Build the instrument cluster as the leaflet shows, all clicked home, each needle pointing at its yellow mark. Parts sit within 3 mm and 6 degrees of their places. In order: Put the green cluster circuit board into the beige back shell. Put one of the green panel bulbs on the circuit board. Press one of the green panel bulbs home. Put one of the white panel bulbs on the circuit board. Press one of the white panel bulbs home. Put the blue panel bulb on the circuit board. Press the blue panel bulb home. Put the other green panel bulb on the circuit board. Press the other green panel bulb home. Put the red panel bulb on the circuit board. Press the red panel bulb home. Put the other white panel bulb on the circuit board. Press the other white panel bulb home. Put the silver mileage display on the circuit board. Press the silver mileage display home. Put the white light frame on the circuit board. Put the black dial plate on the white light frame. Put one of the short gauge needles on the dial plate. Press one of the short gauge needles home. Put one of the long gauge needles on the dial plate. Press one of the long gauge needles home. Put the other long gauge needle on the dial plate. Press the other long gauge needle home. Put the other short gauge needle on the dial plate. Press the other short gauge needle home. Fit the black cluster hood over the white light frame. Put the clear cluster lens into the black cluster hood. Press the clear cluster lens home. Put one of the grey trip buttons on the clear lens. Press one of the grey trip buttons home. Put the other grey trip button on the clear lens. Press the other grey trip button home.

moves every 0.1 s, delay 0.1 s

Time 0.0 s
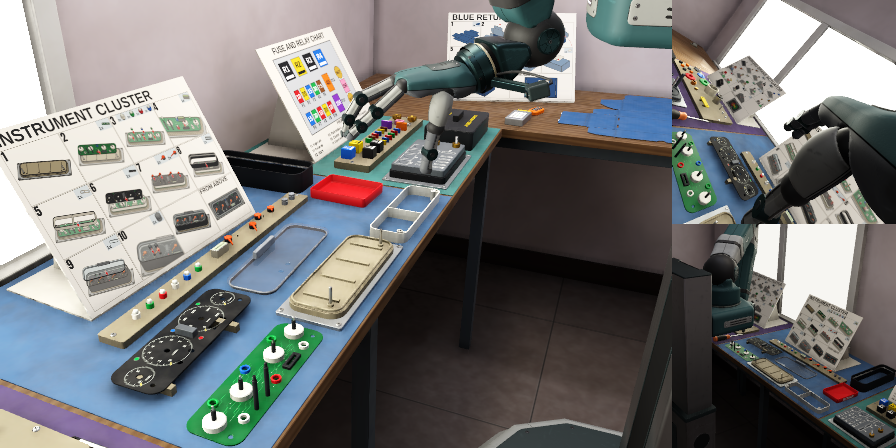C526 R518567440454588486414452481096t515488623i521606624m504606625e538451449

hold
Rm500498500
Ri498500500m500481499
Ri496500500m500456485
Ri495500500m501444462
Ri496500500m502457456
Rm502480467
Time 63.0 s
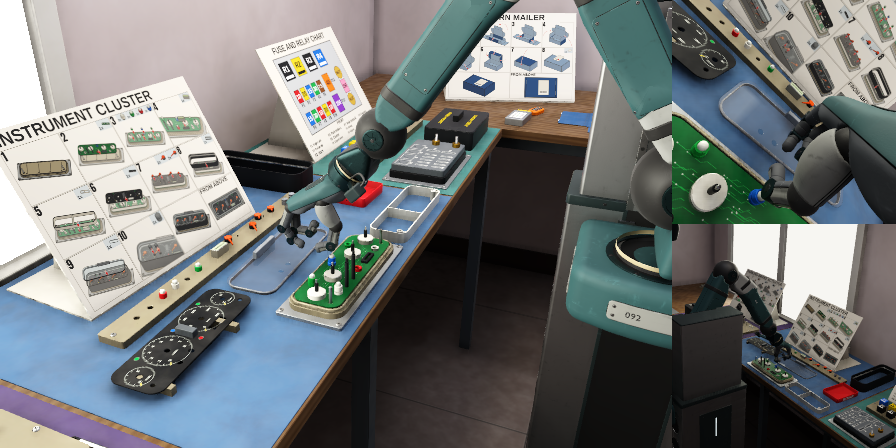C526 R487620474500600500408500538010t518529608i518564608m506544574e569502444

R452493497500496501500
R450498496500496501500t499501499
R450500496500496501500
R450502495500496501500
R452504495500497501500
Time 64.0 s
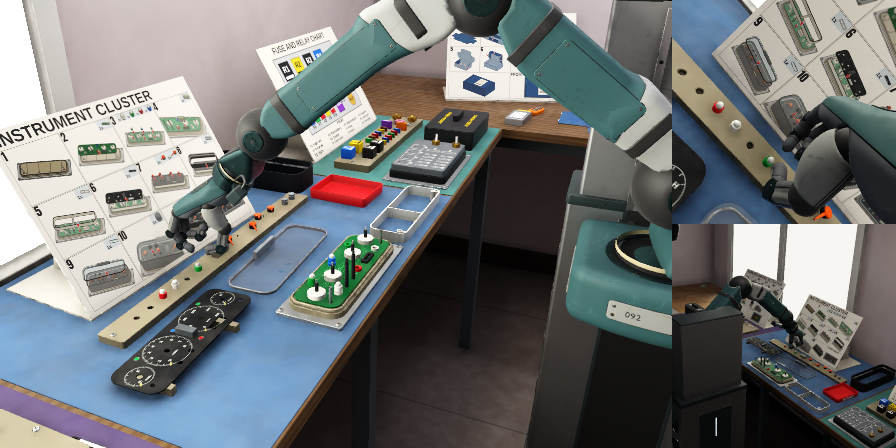C526 R445624471499600500404499528009t517530606i518564608m506544574e544523446

R499503500
hold
hold
R500506502
R500513504
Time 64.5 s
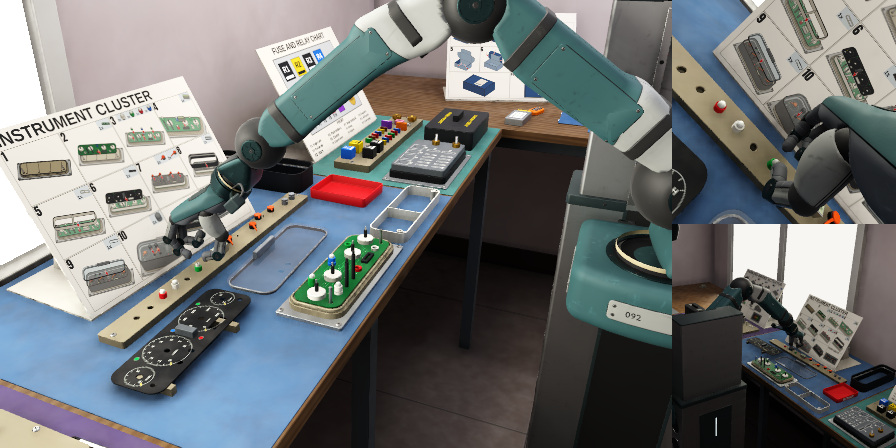C526 R444625471498600500404498528009t517530606i518564608m506544574e544524446

R500516504500500500500
R500513501
R501507500500500500500
hold
hold
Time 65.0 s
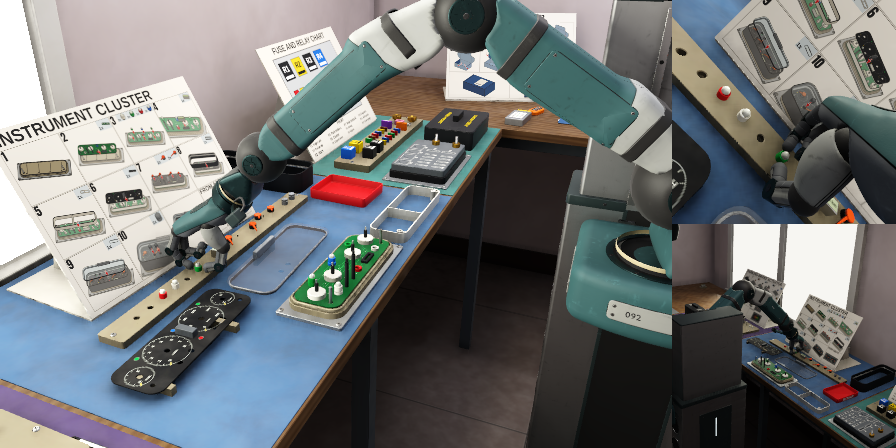C526 R444631472498600501404498528008t517530606i518564608m506544574e542526447

R500501500
hold
hold
R500502500
hold
hold
Rt500504500i500495500
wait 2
Rt500502500i500496500
Ri500496501
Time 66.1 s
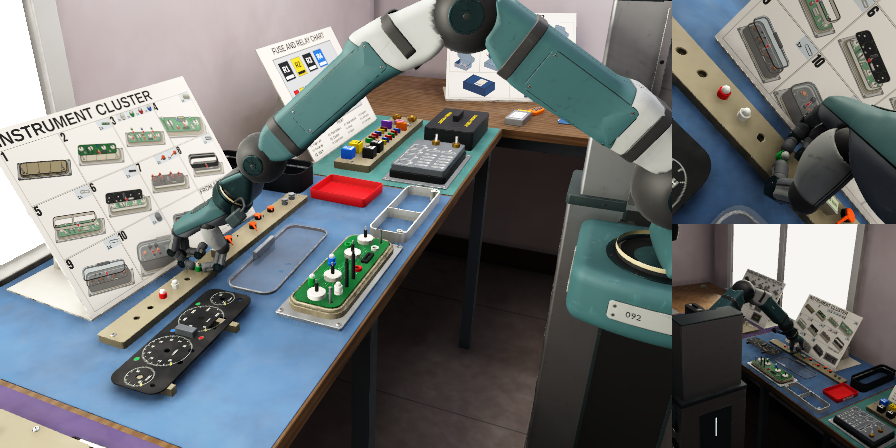C526 R444631472498600501404498528003t517534606i518559607m506544574e542526447

Rt500498500i500500501
Rt500500499i500498499m500500499
Rt501503498i501497498m500500497
R501496500t501504498i501496498
R501486500t501504498i501495498m500500497
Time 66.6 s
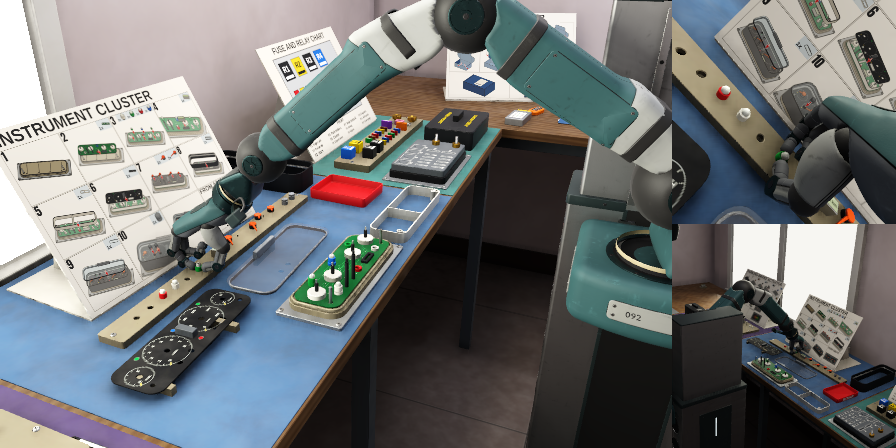C526 R444631472498600500404498528002t518534605i519558607m506544572e542526447

R509476502500501500500t501504499m500500497
R523470505500502501500t500504499m500500497
R537474509500503501500i501495498m500500497
R547484511500504501500t500505498m500500497
R552493513500505500500m500500497
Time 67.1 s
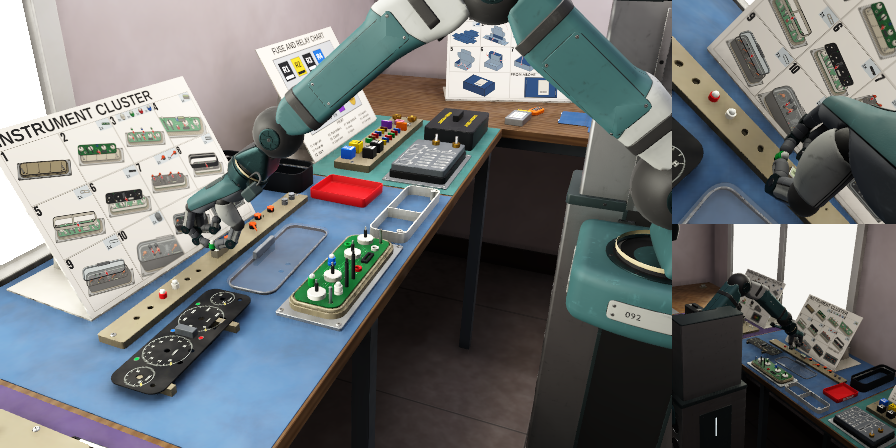C526 R455619475497600501405497532001t518535606i519557607m506544568e554513446

R554497514500506500500
R554499514500506501500m500500497
R554500514501506501500
R554501514501507500500
R554502514500508500500i501494497m500501498
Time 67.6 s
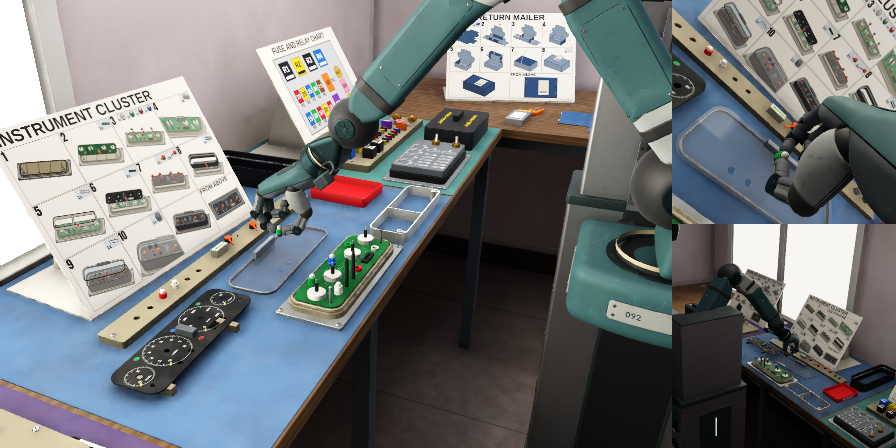C526 R483618481495600502409494542000t518535605i519557607m506544564e570502446

R551505513500508500500
R545508512501507500500
R533512510501505500500
R520514507500503500500
R510512504
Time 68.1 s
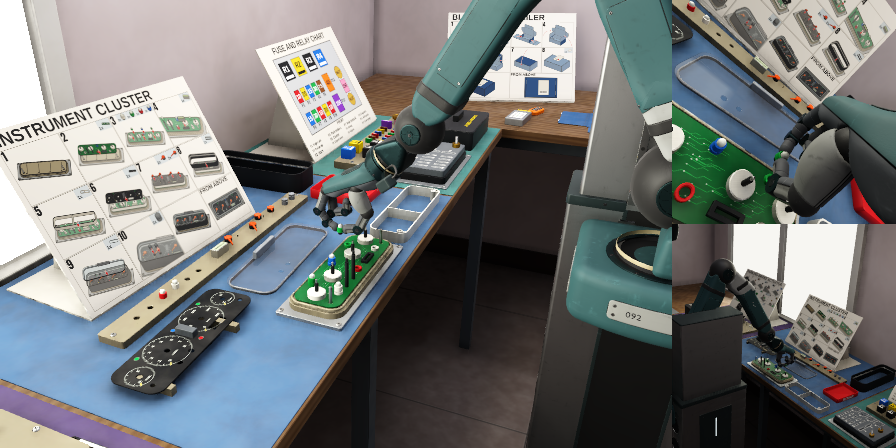C526 R505622486494600504415493552001t518535606i519557607m506545562e577499447

R504506502500501499500
hold
hold
hold
R500503501
R499506501
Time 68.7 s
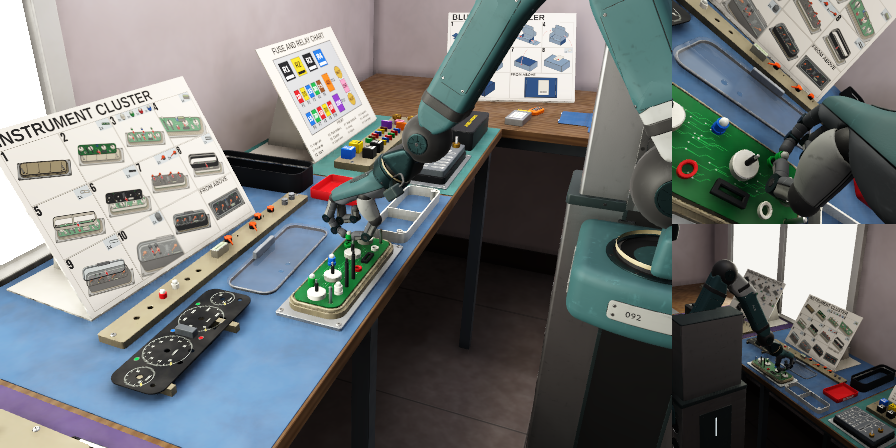C526 R506624487494600504415493553001t518535606i519557607m506545562e576500448

R499507501
R500506500
hold
hold
hold
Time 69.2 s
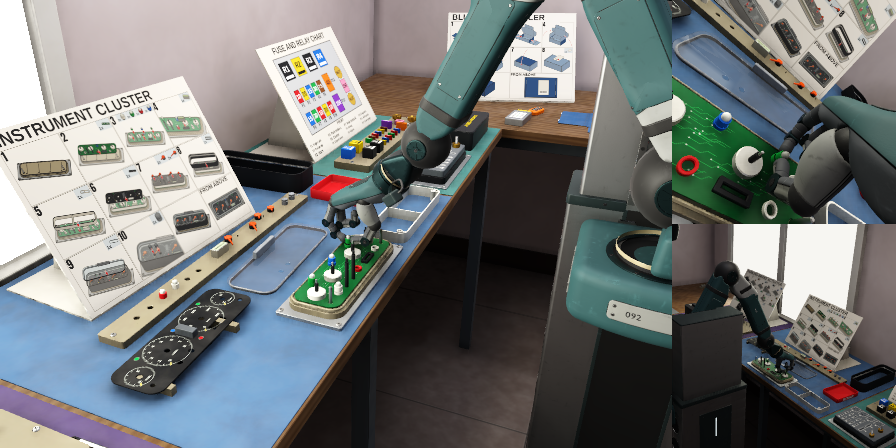C526 R506627487494600504415493553001t517535605i519557608m506545562e574501449

hold
Rt501502500i500497499
Rt500499500i500499500
Rt500498500i500502500
Rt500495501i500504499
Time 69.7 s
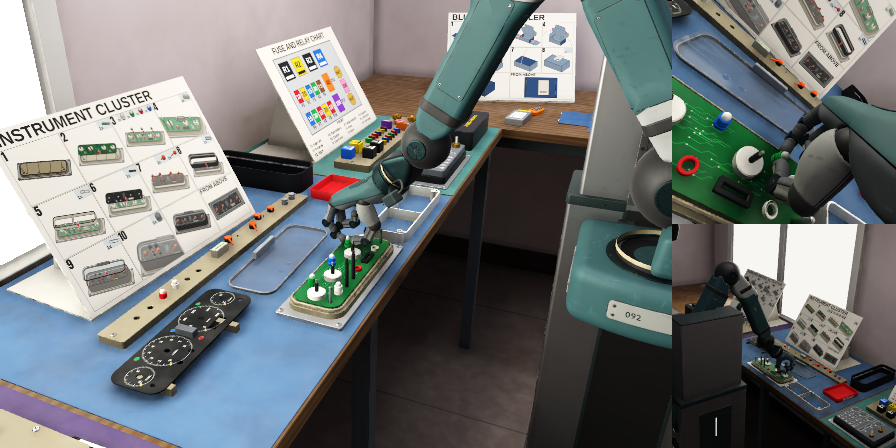C526 R506627487494600504415493553003t517534606i519558608m506545562e574501449

Rt500496500
Rt500498500i500503500
Ri500503501m500499503
Ri499502500m500499507
R499495500i499501500m500499509
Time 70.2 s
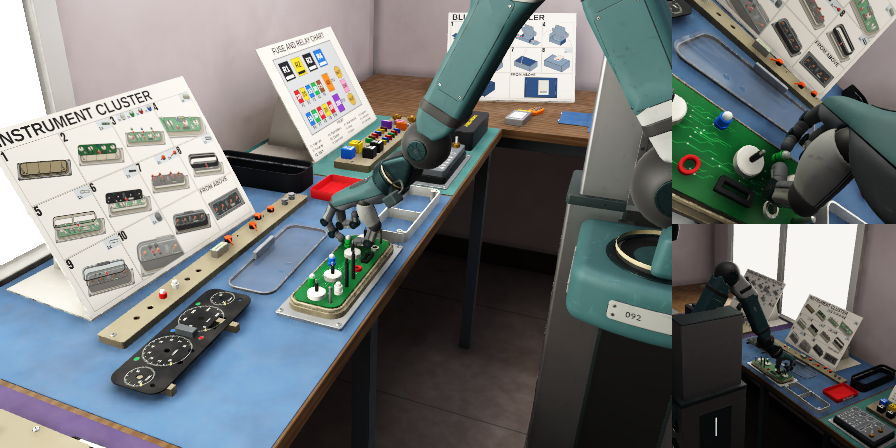C526 R506627487494600504415493553008t517531606i519563608m506544565e574501449

R499486501t500500501m500499507
R493483504499500499500m500500505
R482488511497500496500m500500503
R478498513497500495500
R486509509498500496500
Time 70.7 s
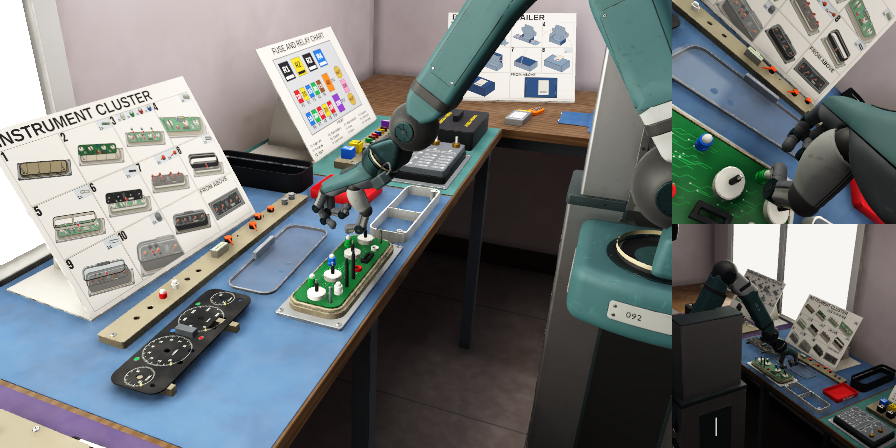C526 R501622491499600501415499553008t517531607i518563608m506543573e574501449

R495513503
R499513501
R500509500
R501508499
R501507499t502498501
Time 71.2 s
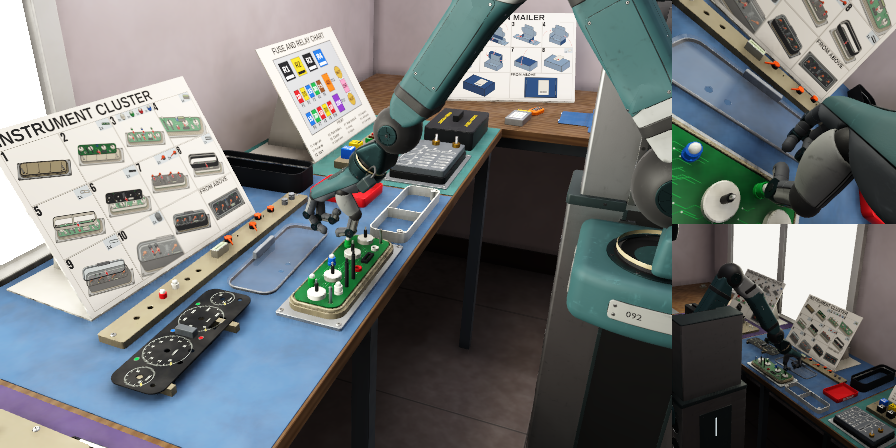C526 R499625492501600500415501553006t516532605i518563608m506543574e571503451

hold
Rt504497502
R501501500
R501492499
R494483495500499502500t505497502
R480477487499498502500t501499500
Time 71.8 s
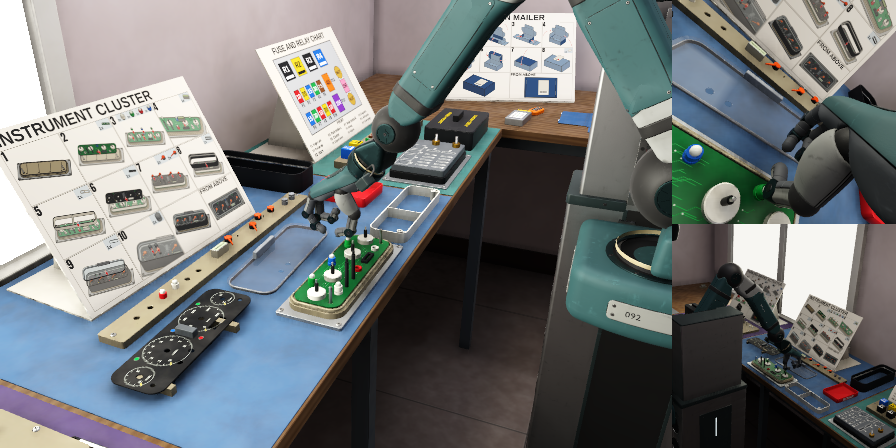C526 R499623491501600499415501553009t519530607i518563608m506543574e573502449

R466481479498496502500t499501499
R457490473498495503500t498501499
R453496470497495503500
R452499469496496503500m500500501
R452500468496496503500
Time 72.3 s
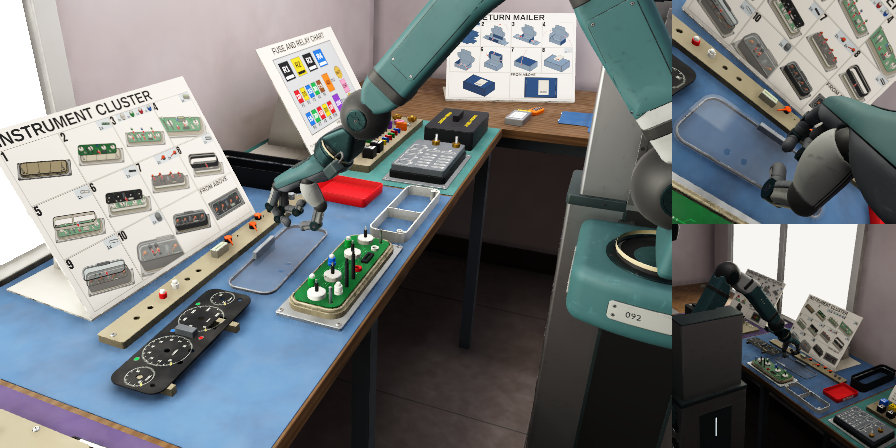C526 R479617479497600495411500546008t518530606i518563608m506543574e565505446

R453500468497497503500
R453500468496497503500
R453500469496497502500
R453501469496498502500
R453503469496498503500
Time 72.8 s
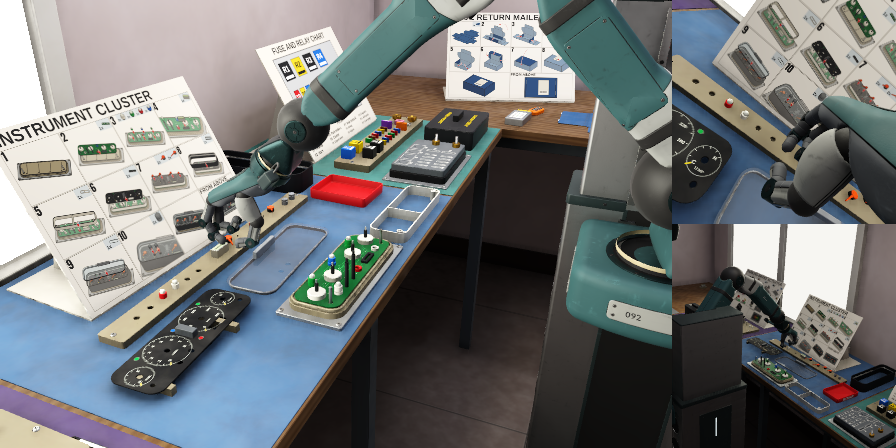C526 R454617463494599489409499541008t518530606i518563608m506543574e552514442

R456508471497498503500
R463514475497499502500
R474517482498500502500
R486517490499500502500
R494513496
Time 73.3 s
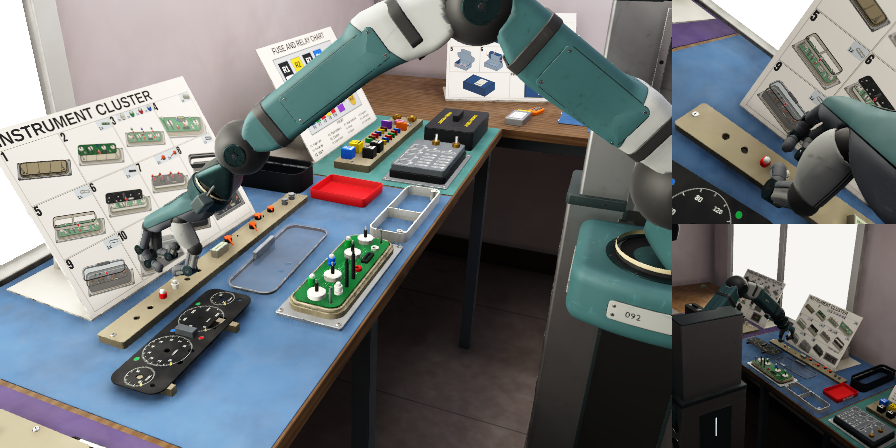C526 R435623451492598483408499539008t518530606i518563608m506543574e541525439

hold
hold
hold
R502492502
R505485505500501500500
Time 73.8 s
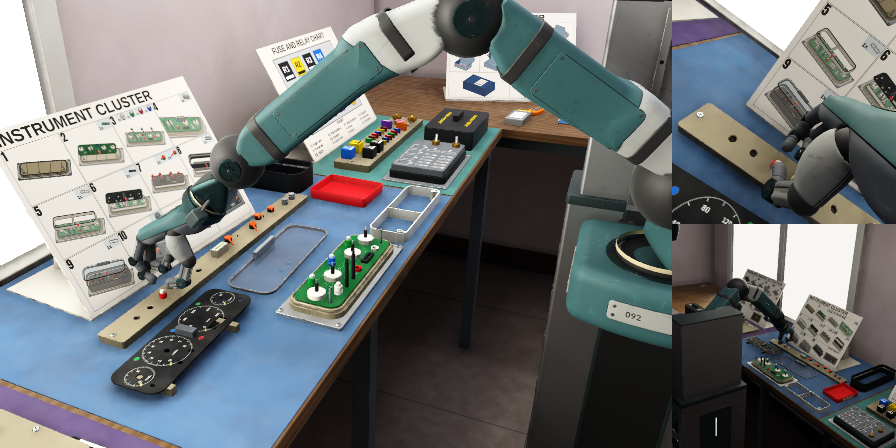C526 R435625450491598483408498539008t518530606i518563608m506543574e541525439

R512485513500503500500
R518492519500504500500
R516500517500503500500
R510505510500502499500
R504505505
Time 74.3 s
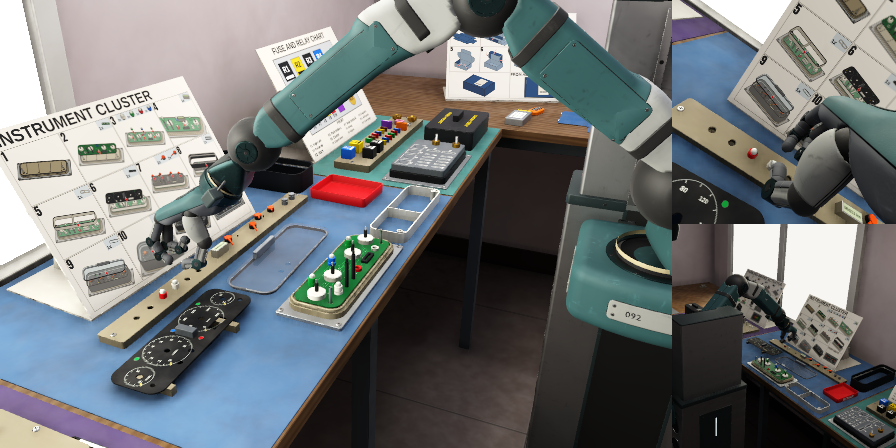C526 R441621457490598484410498544008t518530606i518563608m506543574e545521441

hold
hold
hold
R495494496500499500500
R490491491500498500500
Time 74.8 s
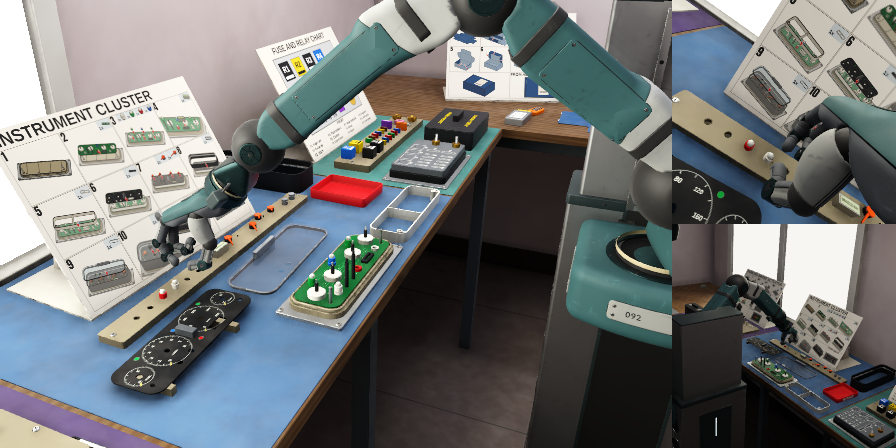C526 R441621457491598484410499544008t518530606i518563608m506543574e545521441

R485498485500497500500
R483509483500497500500
R487515487500498500500
R494514494500499501500
R499508498
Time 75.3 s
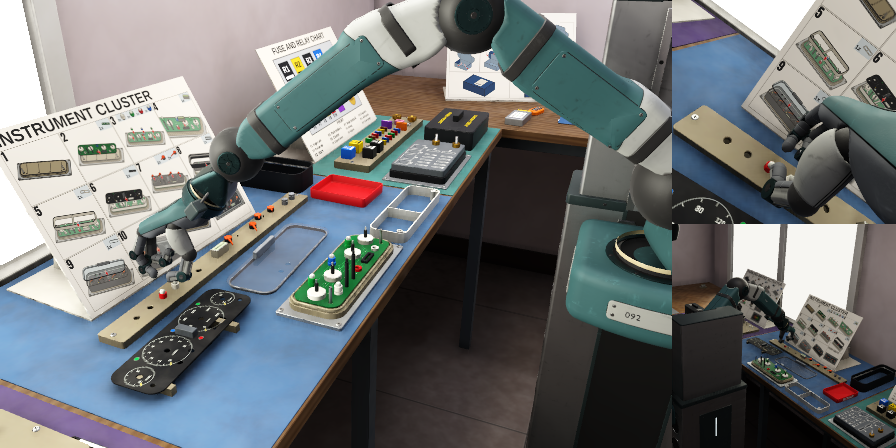C526 R434624451491598483408499540008t518530606i518563608m506543574e540526439

hold
R500501500
hold
R500498501
R502491502
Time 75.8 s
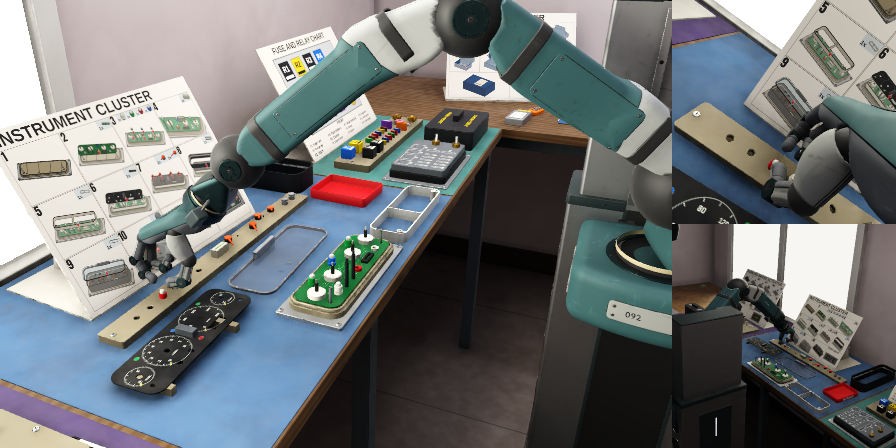C526 R435625451491598483408498540008t518530606i518563608m506543574e540526439

R505485505500501500500
R512486512500502500500
R517492518500504500500
R515500517
R510505511500502499500
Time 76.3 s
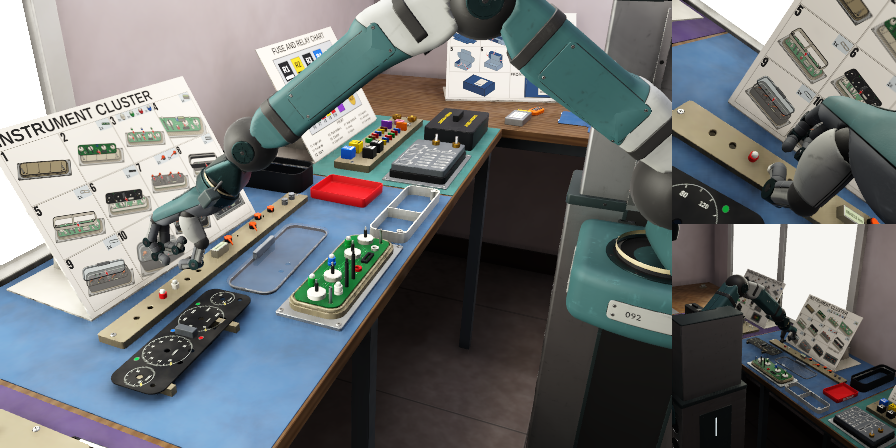C526 R440620457490598484410498544008t518530606i518563608m506543574e545521441

R505505505
hold
hold
hold
R495494496500499500500
R490490490500498500500
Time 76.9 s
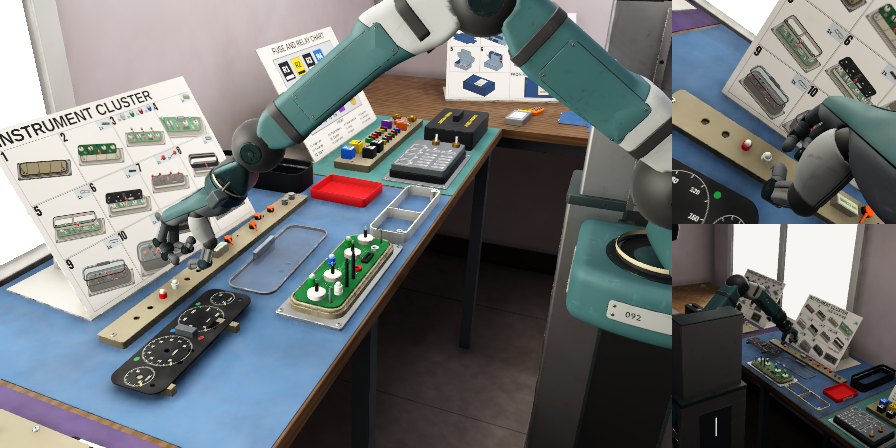C526 R442621458491598484410499544008t518530606i518563608m506543574e545521442

R485498483500497500500
R483509481500497500500
R487515486500497500500
R494514493
R499509498
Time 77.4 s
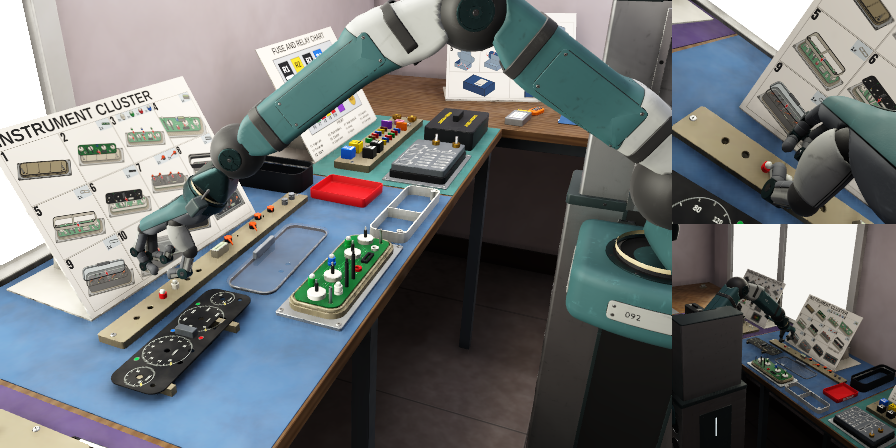C526 R435623451492598483408499540008t518530606i518563608m506543574e540526439

hold
hold
hold
R500507500
R500514500
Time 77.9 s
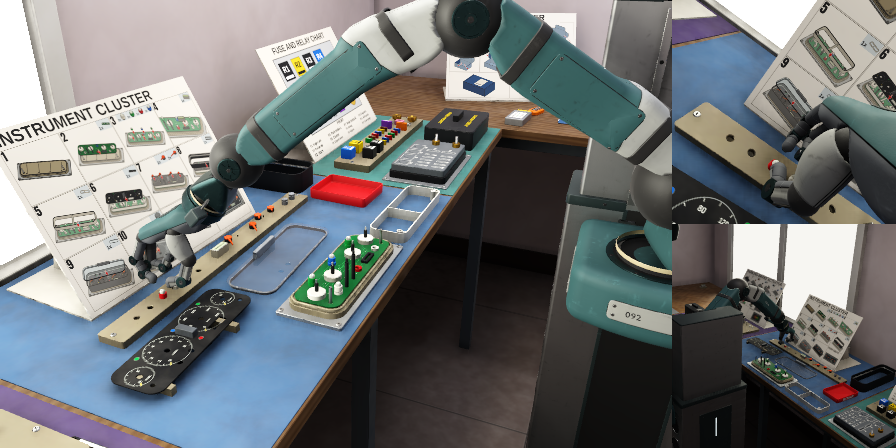C526 R435625451491598483408499540008t518530606i518563608m506543574e540527439

R500515500
R501512500
R501507500
hold
hold
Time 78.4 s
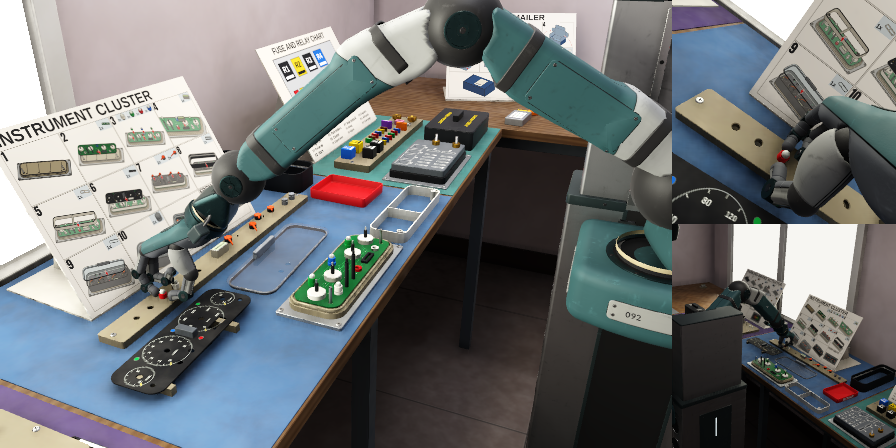C526 R435631451491598483408499540008t518530606i518563608m506543574e538529440

Rt499505500i500495500
hold
Ri500495500
hold
Rt500497500i500499499
Rt501499499i501498498m500500499
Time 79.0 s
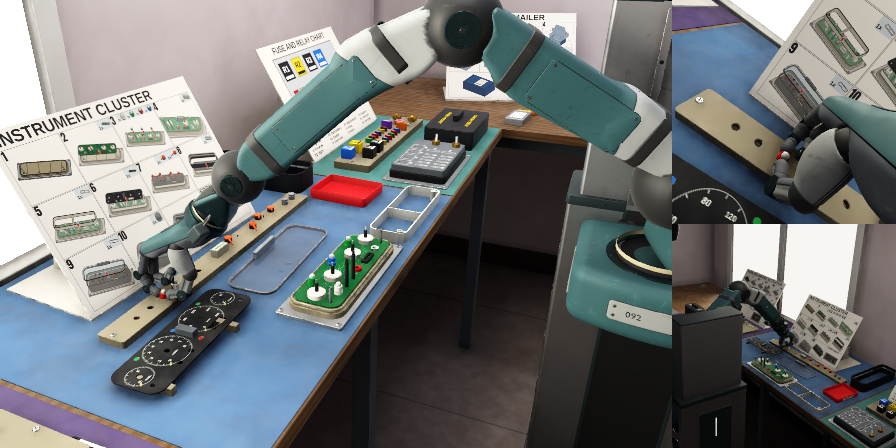C526 R435631451491598483408499540002t517534606i518559608m507543574e538529440

Rt501502499i501496498m500500497
Rt501504499i501495498
R500495500m500500497
R500485500t500504498i501495498m500500497
R502471501i501495498m500500497
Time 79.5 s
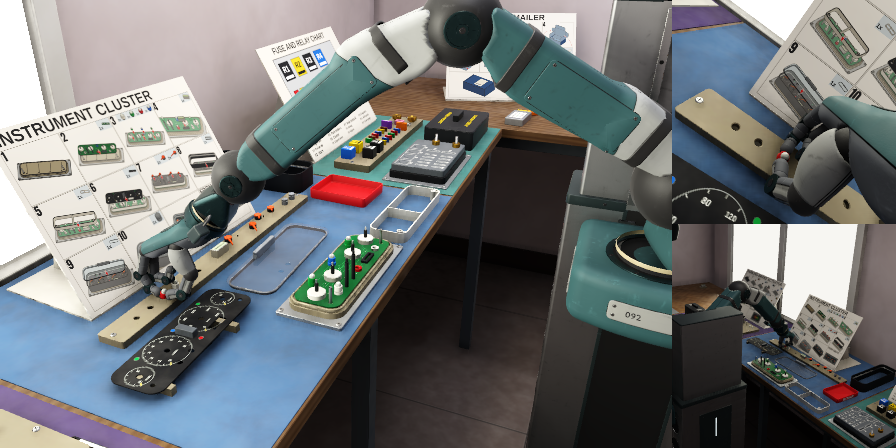C526 R435630451491598483408499540001t518534606i519557607m507543571e539528440

R507459502500501500500t500505498m500500497
R518457504500501501500i500495498m500500497
R534465506500502501500m500500497
R547478509500503501500
R553489510500504500500m500500497
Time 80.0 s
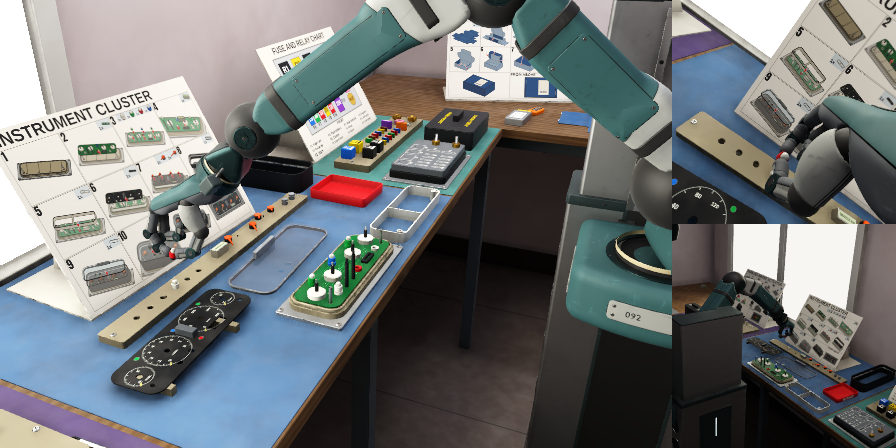C526 R445611453489598484409497542001t518535606i519557607m507543566e553512439

R555497510500504500500
R555500511500504500500
R556501511500505500500m500501499
R556501511500505500500
R556501511500505500500
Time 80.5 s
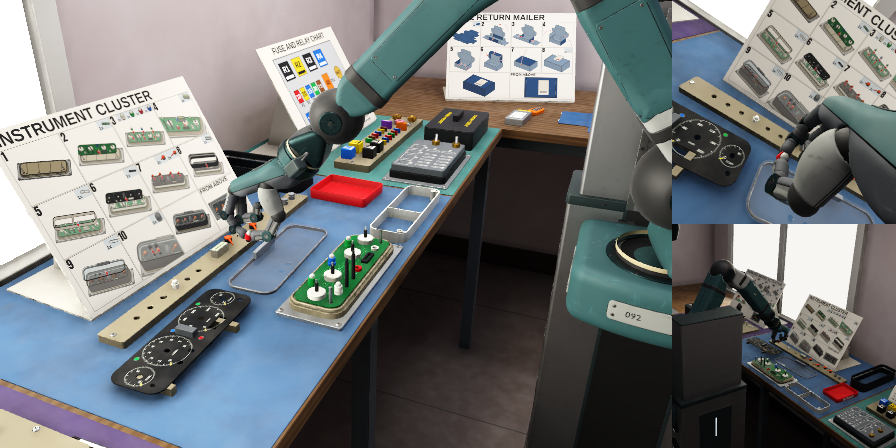C526 R474610458486598485413495549001t518535606i519557607m507544564e572500438

R556501512501506500500
R555504512501506500500
R554510511500507500500
R547519510500506500500
R534528508500505500500
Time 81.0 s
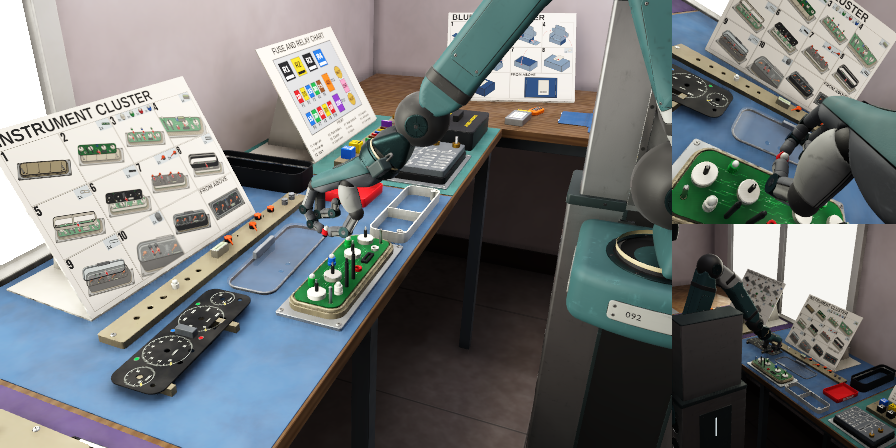C526 R502612464483598487419493559001t518535606i519557607m507544563e587494437

R521530505
R509525503500501499500
R503515502
R501507501
hold
